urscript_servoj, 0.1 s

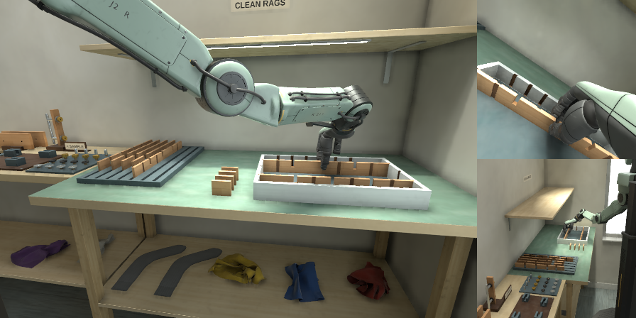R joints -1 48 42 42 -69 -64, 804 166 46, 3 17 -98, 53 83 16, 3, tips 19 45 148, 30 67 150, 9 67 149, -13 45 71. Torso joints 621. Base. Camera 255 -464 295, 35 89 -28, 93 -37 -2
servoj([-0.0218, 0.8371, 0.7255, 0.7408, -1.1956, -1.1149])
rq_move(249)
set_thumb([0.019, 0.045, 0.148])
set_index([0.030, 0.067, 0.150])
set_middle([0.009, 0.067, 0.149])
set_ring([-0.013, 0.045, 0.071])
set_torso([0.621])
set_base([0.000, 0.000, 0.0000])

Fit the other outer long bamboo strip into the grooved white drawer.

servoj([-0.0222, 0.8381, 0.7201, 0.7411, -1.1918, -1.1175])
rq_move(254)
set_thumb([0.020, 0.054, 0.145])
set_index([0.029, 0.062, 0.148])
set_middle([0.009, 0.063, 0.147])
set_base([0.000, 0.000, -0.0002])
